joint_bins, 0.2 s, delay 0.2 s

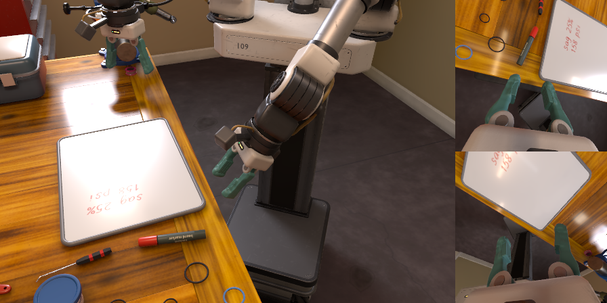R joints 13 17 -1 108 0 55 -14, 440 -271 222, 0 0 -100, 0 -100 0, 72. L joints 4 55 21 79 22 31 -59, 597 -6 114, 25 -50 -83, -76 -63 14, 35. Torso joints 769. Camera 1058 158 556, -75 -26 -61, -33 95 0

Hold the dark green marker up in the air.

128 128 128 128 128 128 128 255 129 152 141 105 124 125 102 124 128
